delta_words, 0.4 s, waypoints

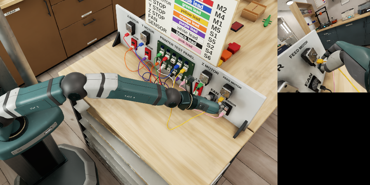R 332 847 625, 63 46 62, 68 5 -73, 11, tips 15 29 125, 15 65 125, 6 44 77. Base. Camera 1009, -1 78 62, 100 1 0

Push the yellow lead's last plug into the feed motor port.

R left 39 up 32 near 21 tipnear 2 cw 1 tipleft 1 open 16t500489500i500510500m500500499 B500500500
